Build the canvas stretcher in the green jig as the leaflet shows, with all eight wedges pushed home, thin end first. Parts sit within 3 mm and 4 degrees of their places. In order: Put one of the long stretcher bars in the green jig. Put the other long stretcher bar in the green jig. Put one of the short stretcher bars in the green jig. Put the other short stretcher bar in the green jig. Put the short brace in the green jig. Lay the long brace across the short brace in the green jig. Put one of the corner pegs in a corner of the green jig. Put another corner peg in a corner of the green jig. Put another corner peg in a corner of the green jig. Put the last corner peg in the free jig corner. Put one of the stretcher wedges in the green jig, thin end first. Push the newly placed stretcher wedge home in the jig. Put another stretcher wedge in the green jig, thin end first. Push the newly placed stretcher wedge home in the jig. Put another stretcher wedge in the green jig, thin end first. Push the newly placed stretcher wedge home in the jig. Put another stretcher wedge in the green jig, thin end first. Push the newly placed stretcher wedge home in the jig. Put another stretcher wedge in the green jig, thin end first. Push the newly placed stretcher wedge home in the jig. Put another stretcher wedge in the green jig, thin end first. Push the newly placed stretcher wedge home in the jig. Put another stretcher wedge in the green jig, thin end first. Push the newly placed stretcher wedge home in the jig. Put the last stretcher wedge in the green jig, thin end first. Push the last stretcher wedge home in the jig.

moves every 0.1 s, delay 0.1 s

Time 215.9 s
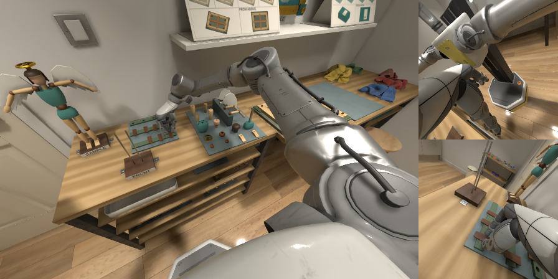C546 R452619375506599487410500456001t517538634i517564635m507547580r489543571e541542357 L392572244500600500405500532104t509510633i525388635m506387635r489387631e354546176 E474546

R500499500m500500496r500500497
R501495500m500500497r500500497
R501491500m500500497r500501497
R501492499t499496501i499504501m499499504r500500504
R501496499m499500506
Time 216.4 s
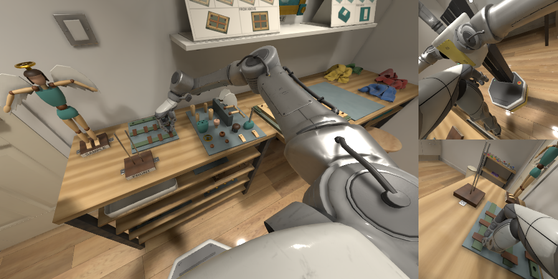C546 R451617375507599488410500456000t517542633i518560634m507547575r489544566e541542357 L392572244500600500405500532104t509510633i525388635m506387635r489387631e354546175 E474546

hold
hold
R501500501t500497500i500502500
R500500503t499494500i499506500
R499501504t499492500i499508500
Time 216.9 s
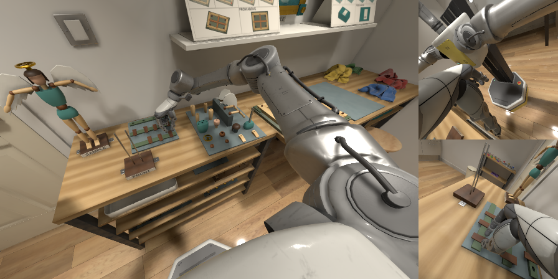C546 R451617376507599488410500456003t516536634i517564635m506547581r489543571e541541357 L392572244500600500405500532104t509510633i525388635m506387635r489387631e354546175 E474546

R499501503
R499501503
R500500504
R500504502
R501508501
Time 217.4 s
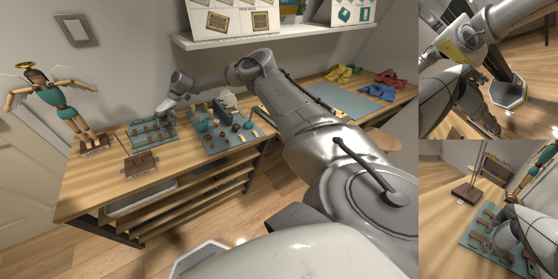C546 R450618378507599487410500456014t515530634i516571635m506547581r489543571e539543357 L392572244500600500405500532104t509510633i525388635m506387635r489387631e354546175 E474546

R501508500
R501505499500499501500
R501502499
hold
hold
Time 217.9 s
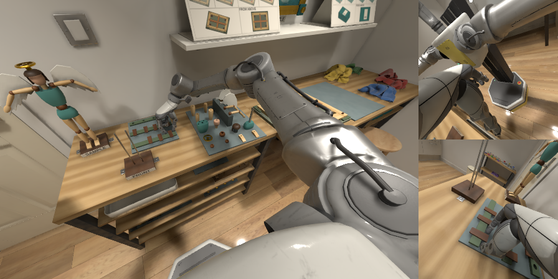C546 R450621378506599487411500455014t515529634i516571635m506547581r489543571e538546357 L392572244500600500405500532104t509510633i525388635m506387635r489387631e354546175 E474546

hold
Rt500503500i500497500
Rt500504500i500495500
Ri500495500
Rt500503500i500495500
Rt501503500i501495500
Ri501496499m500500499
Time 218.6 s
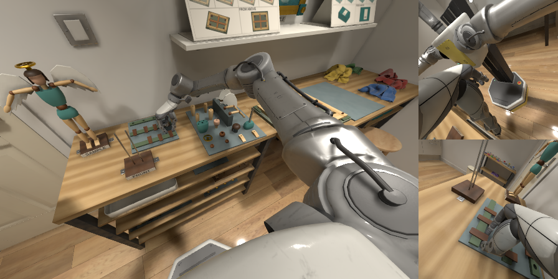C546 R450621378506599487411500455008t516533634i517566636m506547581r489543571e538546357 L392572244500600500405500532104t509510633i525388635m506387635r489387631e354546175 E474546

Rt501509498i502491497m500500497r500500498
Rt501515495i502485494m500500496r500500497
Rt502517494i502485494r500500497
R501497499t502518494i502484494m500500497r500500497
R501493499t502518495m500500497r500500497
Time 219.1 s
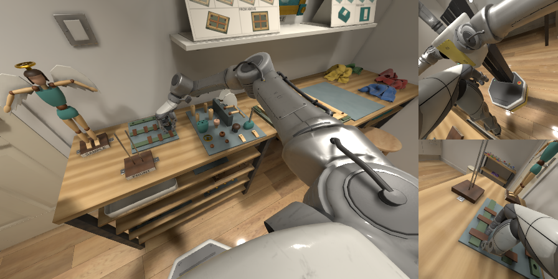C546 R450621378506599487411500455005t516534634i517564635m506547577r489544568e538546357 L392572244500600500405500532104t509510633i525388635m506387635r489387631e354546175 E474546

R501489499t502517495m500500497r500500497
R502485499t502517495m500500497r500501497
R502479498t502517495m500500497r500501497
R506476490t502518495m500500497r500501497
R514476474501501500500t502518495m500500497r500501497
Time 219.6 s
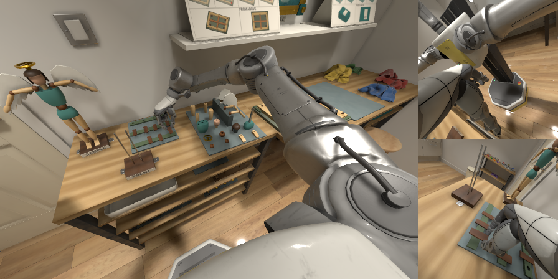C546 R450613378506599488411500455006t516534634i517564635m507548572r489545563e539542357 L392572244500600500405500532104t509510633i525388635m506387635r489387631e354546175 E474546

R522481458t502518495m500500497
R528485448500502500500t502517494m500501497r500501499
R530483444500502501500t502517494r500501499
R528474446t502517494
R530466453500501500500t502517495
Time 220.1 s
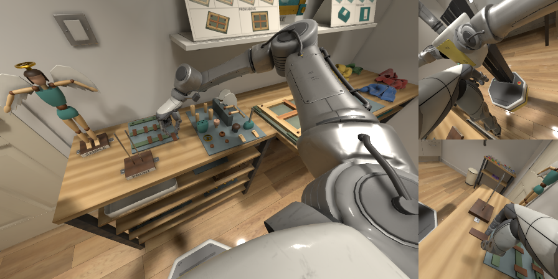C546 R462604354505599490409500458006t516534634i517564635m507549568r489546560e558527355 L392572244500600500405500532104t509510633i525388635m506387635r489387631e354546175 E474546

R535463463500502500500t502517495
R546469480500502500500t502517495e546476480
R556483501500501500500t502517495
R563494516500501500500t502517495
R565499523500502500500t502518495
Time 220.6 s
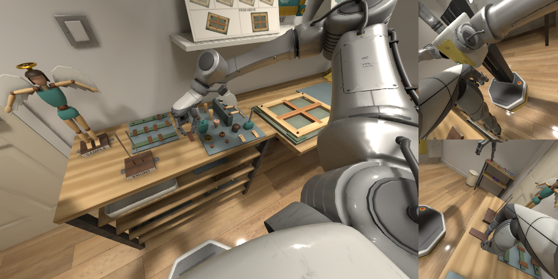C546 R484590344504600492408500460006t516534634i517564635m507549568r489546560e581514346 L392573244500600500405500532104t509510633i525388635m506387635r489387631e354547176 E474546

R564499524500502500500t502518495
R564500523501501500500t502517494
R564500524501501500500t502517494
R564500524501502499500t502517494
R564500524t502517495
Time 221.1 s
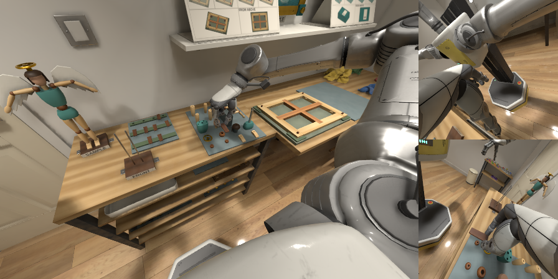C546 R516590356501600493407499463006t516534634i517564635m507549568r489546560e607519332 L392573244500600500405500532104t509510633i525388635m506387635r489387631e354547176 E474546

R564501524501501499500t502517495
R563500524501502500500t502517495
R563500524t502518495e517503481
R564500524501501499500t502518495i503484495e512501485
R564500524501501499500t502518494
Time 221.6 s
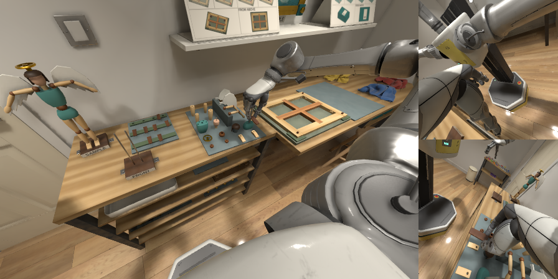C546 R548590369501600494406499466006t516534634i517564635m507549568r489546560e621522319 L392572244500600500405500532104t509510633i525388635m506387635r489387631e354547176 E474546

R563499524501502499500t502517494
R564500523501502499500t502516495i502483494
R564500523502502499500t502516495
R564500524t502516495
R564500524501502499500t502516495
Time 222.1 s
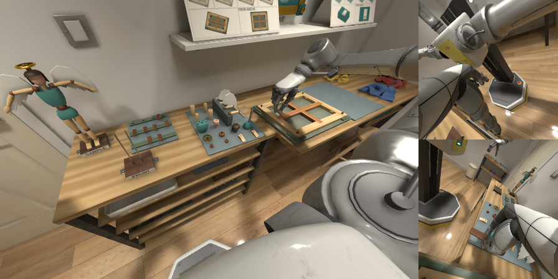C546 R581590381500600497405499469006t516535634i517565636m507549568r489546560e625524315 L392572244500600500405500532104t509510633i525388635m506387635r489387631e354547176 E474546

R563500524501502499500t502516495
R560506522502502499500t502516495e488509520
R554517519502501499500t502516495e486515522
R538529514502501499500t502516495e488520521
R519543506502502499500t502516495e494519515
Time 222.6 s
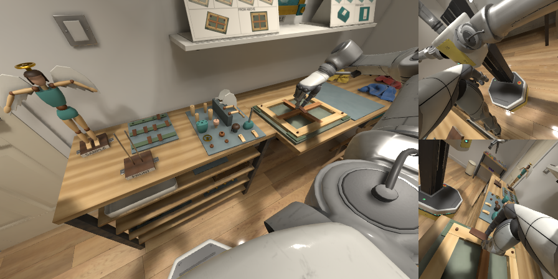C546 R611595393499600498404498471006t516535634i517565636m507549568r489546560e620529322 L392572244500600500405500532104t509510633i525388635m506387635r489387631e354547176 E474546

R506547501t502516495
R501541499t502516495
R500532499t502516495
R500523499t501516495
R500514499t501516495
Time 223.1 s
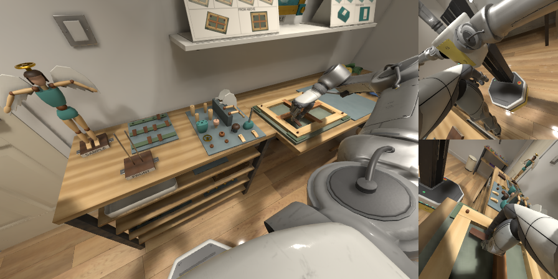C546 R613616394500600499404499473006t516535634i517565636m507549568r489546560e618538327 L392572244500600500405500532104t509510633i525388635m506387635r489387631e354547176 E474546

Rt501516495
Rt501516495
Rt501516495
Rt501516495
Rt501516495
Rt501516495
R498499498t501516495
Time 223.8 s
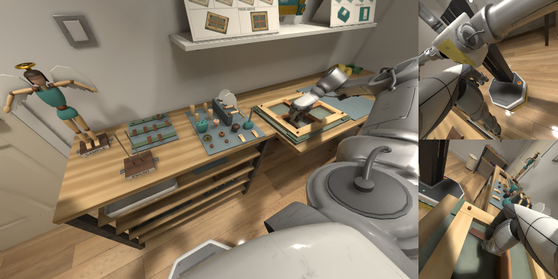C546 R613618394500600500404500473006t516535634i517565636m507549568r489546560e618539328 L392572244500600500405500532104t509510633i525388635m506387635r489387631e354547176 E474546

Rt501516495
R499498499t501516495
R500498499t501516495
Rt501516495i503482493
Rt501516495 E498500
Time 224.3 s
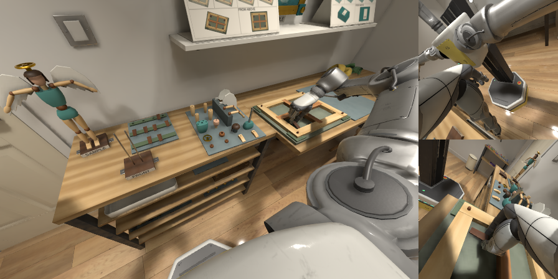C546 R613618394500600500404500473006t516535634i517565636m507549568r489546560e618539328 L392572244500600500405500532104t509510633i525388635m506387635r489387631e354547176 E474546

Rt501516495 E484500
Rt501516495i503483494 E463500
Rt502517495 E448500
Rt502517495 E454500
Rt502517495
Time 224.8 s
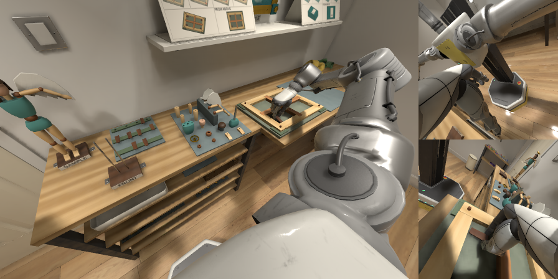C546 R588618408500600500409500459006t516535634i517564636m507549568r489546560e602539343 L390572228500600500402500518104t509510633i525388635m506387635r489387631e362547155 E466546

Rt502517495
Rt502517494
Rt502517494
Rt502517494
Rt502517495
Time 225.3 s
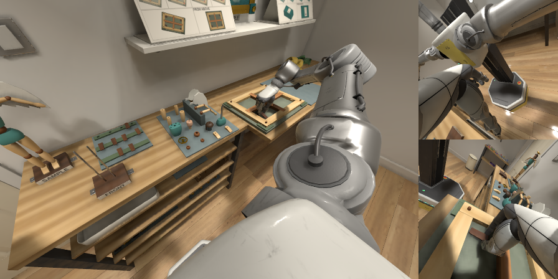C546 R575618414500600500412500453006t516535634i517564636m507549568r489546560e594539350 L391572221500600500401500512104t509510633i525388635m506387635r489387631e368547146 E462546

Rt502517495
R500499498500501501500t502517495
Rt502517495
R500499498500501502500t502517495
R499498498501501502500t502517495
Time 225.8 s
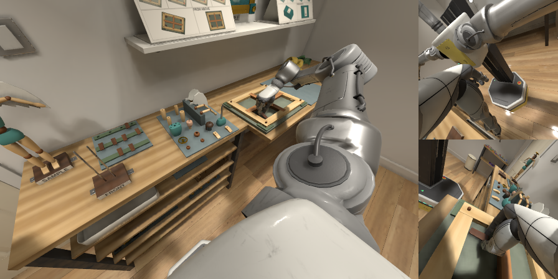C546 R575618414499600500411499454006t516535634i517564636m507549568r489546560e594539350 L391572221500600500401500512104t509510633i525388635m506387635r489387631e368547146 E462546

R499499497501501502500t502517495
R500499497500501502500t502517495
R500499498t502517495
Rt502517494
Rt502517494
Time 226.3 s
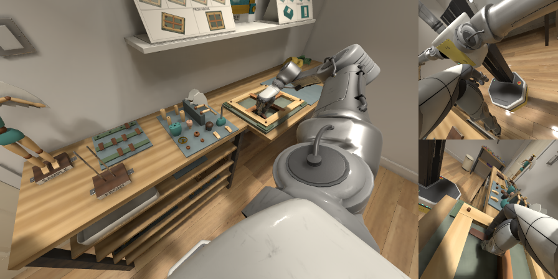C546 R575618413496600500411496455006t516535634i517564636m507549568r489546560e596539349 L391572221500600500401500512104t509510633i525388635m506387635r489387631e368547146 E462546

Rt502517495
Rt502517495
Rt502517495
R501499498t502517495
R501499497t502517495
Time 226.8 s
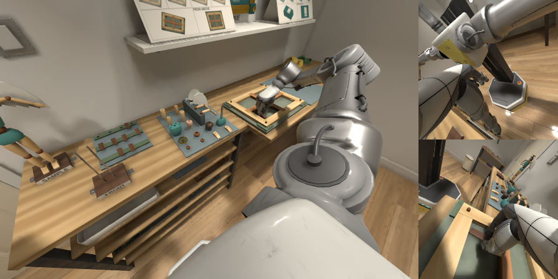C546 R575618413496600500411496455006t516535634i517564636m507549568r489546560e596539349 L391572221500600500401500512104t509510633i525388635m506387635r489387631e368547146 E462546

R501499496t502517495
R501499496t502517494
R502499495t502517494
R502499495
R502499495t502517495
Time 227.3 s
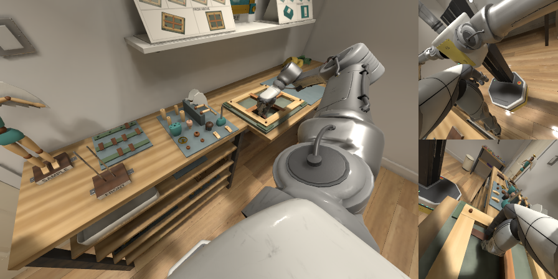C546 R576618411496600500411496455006t516535634i517564636m507549568r489546560e597538348 L391572221500600500401500512104t509510633i525388635m506387635r489387631e368547146 E462546

R502499495
hold
hold
R500499499t502516495i502484494
Rt501508498i501492498
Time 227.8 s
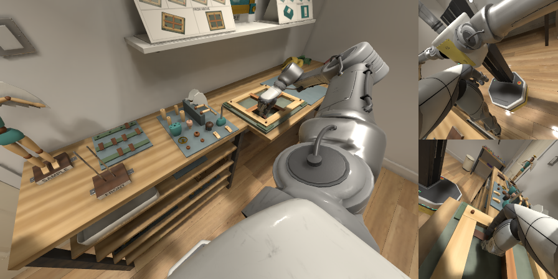C546 R576619410496600500411496455006t516535634i517564636m507549568r489546560e598537347 L391572221500600500401500512104t509510633i525388635m506387635r489387631e368547146 E462546

Rt500500499i501500500
Rt500499500i500501500
hold
Rt500499500i500500499
Rt500499500i500501500
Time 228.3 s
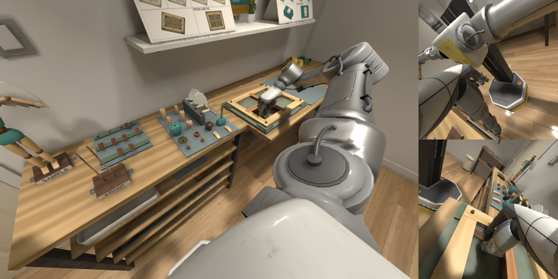C546 R576619410496600500411496455009t516532634i517566636m507549568r489546560e598538347 L391572221500600500401500512104t509510633i525388635m506387635r489387631e368547146 E462546

Rt499496500i499504500
hold
Rt500499500i500503500m500498503r500498504
Ri500502500m500499504r500497507
R499499501i500501500m500499508r500497507
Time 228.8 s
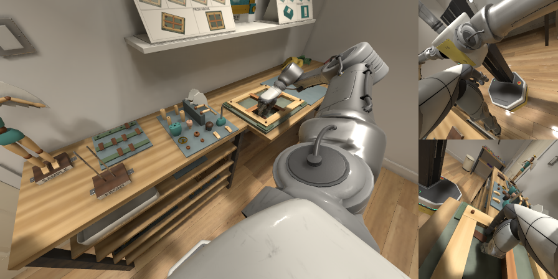C546 R576619410496600500411496455014t515529634i517571636m507547570r489545563e598538347 L391572221500600500401500512104t509510633i525388635m506387635r489387631e368547146 E462546

R497499504m500501506r500499506
R495499507m500500503r500500504
R495499508m500500502
R499499508498498498500m500500502
R506499508494495494500m500500502r500500501
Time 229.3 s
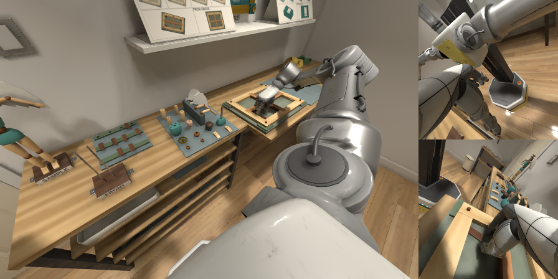C546 R575619414496600499411496455013t515530634i517572636m507547576r489543570e595540349 L391572221500600500401500512104t509510633i525388635m506387635r489387631e368547146 E462546

R508500508492494492500m500500502
R509501506492495493500m500500502
R514503504492499494500m500500502e469550514
R507501502495496494500e473558509
R495498501499494496500
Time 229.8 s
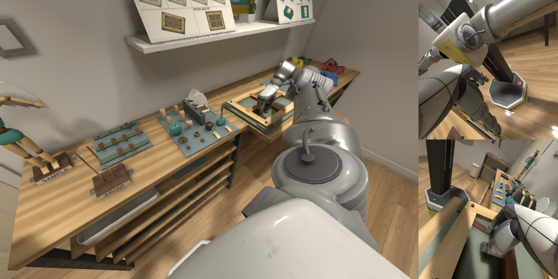C546 R581619417507599486413499450012t515531634i517572636m507547579r489543571e582556358 L391572221500600500401500512104t509510633i525388635m506387635r489387631e368547146 E462546

hold
R498498497500499500500
R500499497
hold
hold
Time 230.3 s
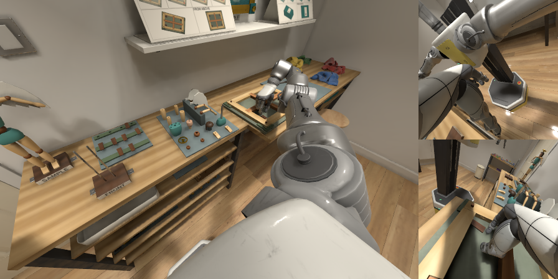C546 R579619417510599486416500445013t515530634i517572636m507547580r489543571e578567359 L391572221500600500401500512104t509510633i525388635m506387635r489387631e368546146 E462546

hold
hold
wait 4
R501490499e501472503
R501481499499501500500e499465504
R499476498500500500500
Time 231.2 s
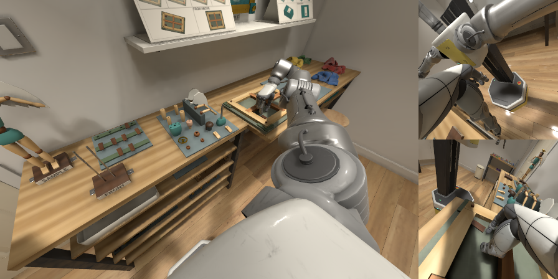C546 R579617417509599486416500446013t515530634i517572636m507547580r489543571e578563359 L391572221500600500401500512104t509510633i525388635m506387635r489387631e368547145 E462546

R500479498e501486500
R500479499
R500480498
R499486498
hold
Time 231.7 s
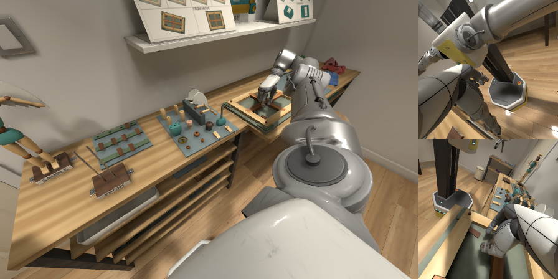C546 R579607418510599486416500446013t515530634i517572636m507547580r489543571e579553359 L391572221500600500401500512104t509510633i525388635m506387635r489387631e368546146 E462546

hold
R500500498
hold
B500499500
B500491500
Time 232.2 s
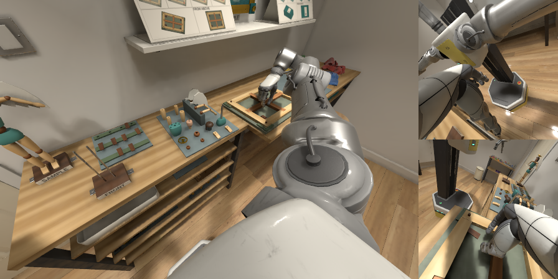C546 R579606418510598486416500446013t515530634i517572636m507547580r489543571e579552359 L391572221500600500401500512104t509510633i525388635m506387635r489387631e368546146 E462546

B501477501
B501462501
B501450501
B501444501
B501445501
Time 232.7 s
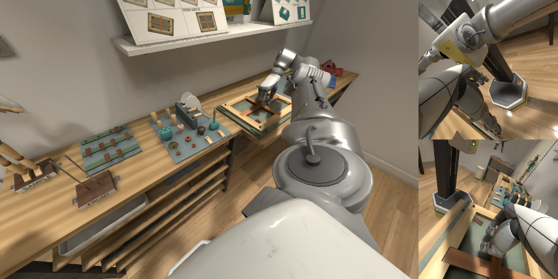C546 R580606418510598486416501446013t515530634i517572636m507547580r489543571e577552358 L391572221500600500401500512104t509510633i525388635m506387635r489387631e366546144 E462546

B501452501
B501464501
B501479501
hold
hold
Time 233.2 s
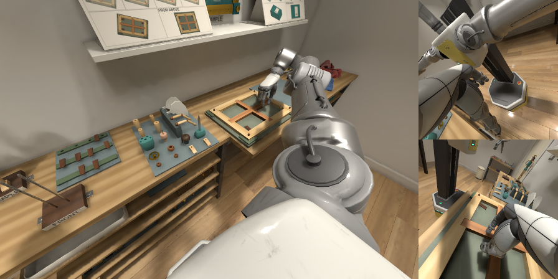C546 R578607417510598485416500446013t515530634i517572636m507547580r489543571e577552358 L390572220499600500401499511104t509510633i525388635m506387635r489387631e367547144 E462546

hold
hold
hold
hold
hold
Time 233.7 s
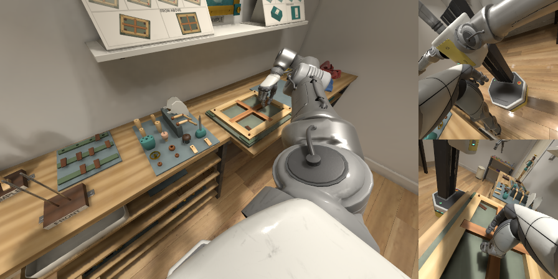C546 R579606418510598486416500446013t515530634i517572636m507547580r489543571e578552359 L391572221500600500401500512104t509510633i525388635m506387635r489387631e368546146 E462546

hold
R493499491500501500500
R484499484e521458489
R472497475e529460482
R465496470e529468479
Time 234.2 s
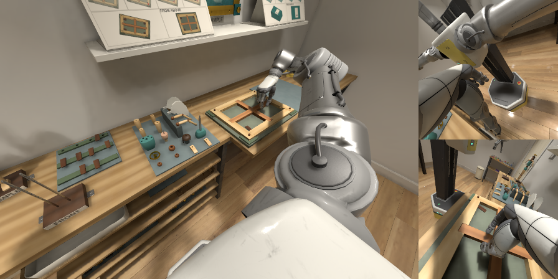C546 R575607414510598485416500446013t515530634i517572636m507547580r489543571e583542357 L391572221500600500401500512104t509510633i525388635m506387635r489387631e368546146 E462546

R462497467
R462499467
R467504471
R474507476
R482509483
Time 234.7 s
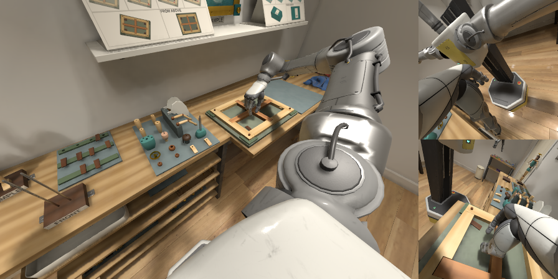C546 R557608398511598486416502446013t515530634i517572636m507547580r489543571e595530348 L391572221500600500401500512104t509510633i525388635m506387635r489387631e368546146 E462546

R489509489
R495506494
hold
hold
R501499499
hold
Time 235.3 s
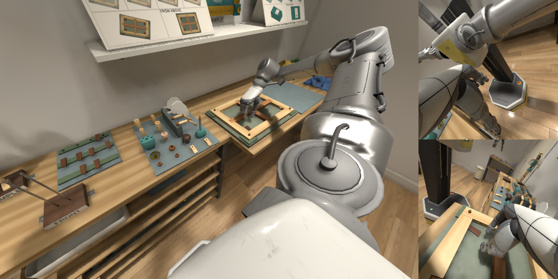C546 R552611395510598486416500446013t515530634i517572636m507547580r489543571e597530347 L391572221500600500401500512104t509510633i525388635m506387635r489387631e368546146 E462546

hold
R501499499
hold
R501500499
hold
R500499499
hold
R500503499
R501512499
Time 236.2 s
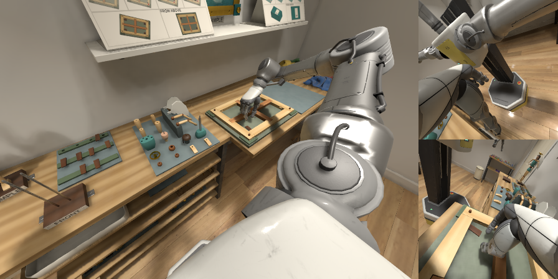C546 R553611395510598485416500446013t515530634i517572636m507547580r489543571e597530346 L391572221500600500401500512104t509510633i525388635m506387635r489387631e368546146 E462546

R501516499
R501513499
R500508498
R500506498
R500504498
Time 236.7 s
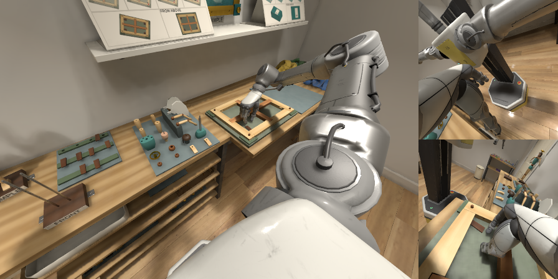C546 R553618394510598485416500446013t515530634i517572636m507547580r489543571e596532348 L391572221500600500401500512104t509510633i525388635m506387635r489387631e368546146 E462546

hold
hold
hold
R502499497499500501500
R503499495499500502500
R502499494
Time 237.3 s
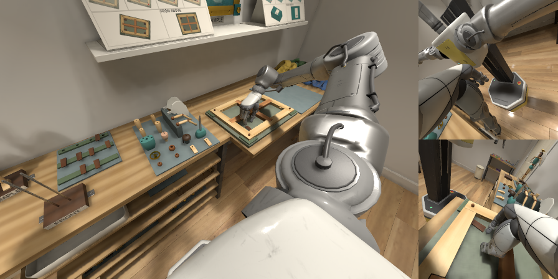C546 R553619394509598485416500446013t515530634i517572636m507547580r489543571e596533348 L391572221500600500401500512104t509510633i525388635m506387635r489387631e368546146 E462546

R500498494
R499498494
R500498494
R500498493
R501498493
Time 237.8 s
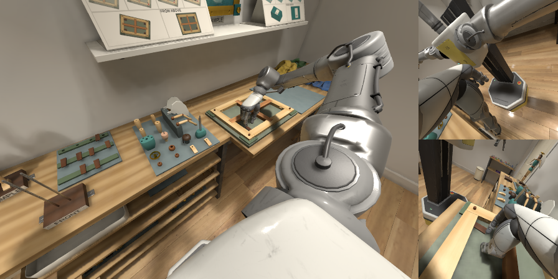C546 R553619391508598485416498446013t515530634i517572636m507547580r489543571e598532346 L391572221500600500401500512104t509510633i525388635m506387635r489387631e368546146 E462546

R501498494
R501499496
R501499498
hold
hold
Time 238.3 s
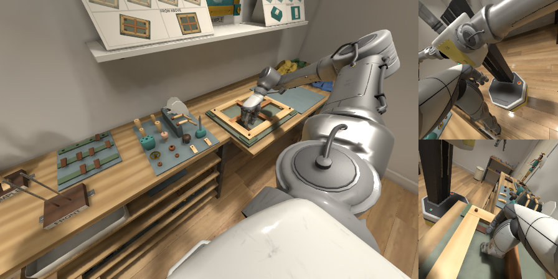C546 R554618389508599485416498446013t515530634i516572636m507547580r489543571e599531345 L391572221500600500401500512104t509510633i525388635m506387635r489387631e368546146 E462546

R501499498i500499499
Rt500499500
R498498501
R497496503
R497487503
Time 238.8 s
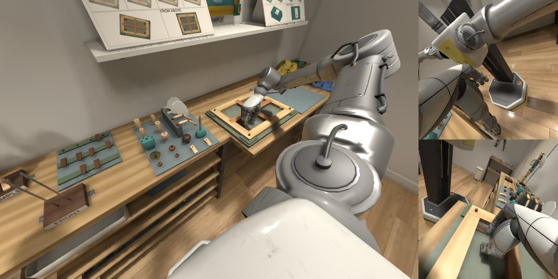C546 R554618389508598484415498447014t515530634i516571635m507547580r489543571e599531345 L391572221500600500401500512104t509510633i525388635m506387635r489387631e368546146 E462546

R499477501i500501500
R500464499
R499454498
R494448495501499501500
R486449490502499502500
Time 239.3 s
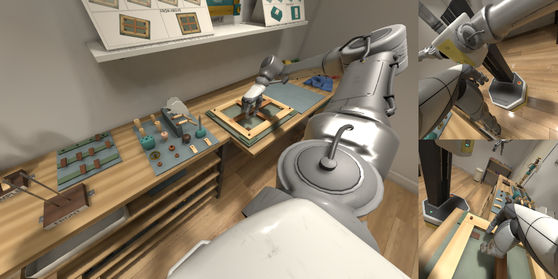C546 R553604390508599485416498446014t515529634i516572635m507547580r489543571e601528342 L391572221500600500401500512104t509510633i525388635m506387635r489387631e368546146 E462546

R469465479503499502500
R454484470502499501500
R446496465502499501500e497494500
R445499465502499502500e494494503
R445499464502500503500
